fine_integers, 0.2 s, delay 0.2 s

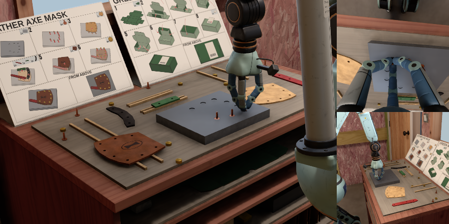R 303 -19 52, 0 0 -100, 42 91 0, 1, tips 0 -9 146, 7 4 147, -7 4 146. Base. Camera -636 973 630, 72 -57 -40, -63 -77 -4
30344,-1886,5206,6747,30665,35,67,0,-904,14593,700,350,14668,-704,407,14608,0,0,0

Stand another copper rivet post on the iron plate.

30316,-1871,4728,6741,30659,36,36,0,-310,14306,-19,-93,14241,-29,-71,14211,-14,-2,0
